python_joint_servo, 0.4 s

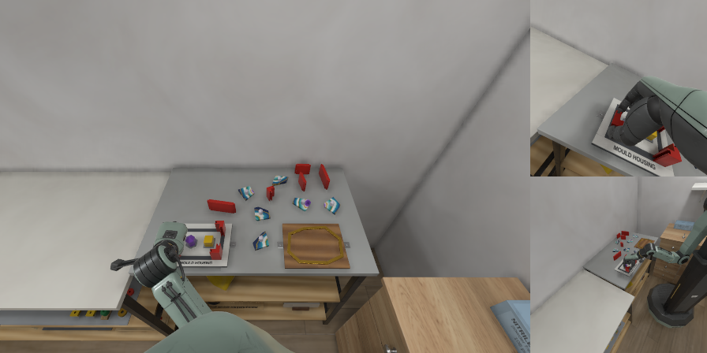R joints -103 8 118 -22 -84 44, 16 548 81, -13 24 -96, 55 82 13, 16, tips 20 31 149, 20 78 150, 8 54 76, -14 52 68. Torso joints 645. Base. Head 56 45. Camera 75 68 778, 40 59 -71, 83 -56 0
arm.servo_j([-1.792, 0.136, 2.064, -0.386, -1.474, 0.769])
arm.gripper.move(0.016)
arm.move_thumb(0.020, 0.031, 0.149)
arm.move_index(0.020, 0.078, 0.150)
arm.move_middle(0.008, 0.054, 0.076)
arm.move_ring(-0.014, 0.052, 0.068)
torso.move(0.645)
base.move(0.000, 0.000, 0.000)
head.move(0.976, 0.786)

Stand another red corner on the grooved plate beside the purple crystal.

arm.servo_j([-1.789, 0.119, 2.050, -0.381, -1.441, 0.779])
arm.gripper.move(0.001)
arm.move_thumb(0.021, 0.042, 0.146)
arm.move_index(0.022, 0.067, 0.147)
arm.move_middle(0.008, 0.055, 0.076)
arm.move_ring(-0.014, 0.051, 0.068)
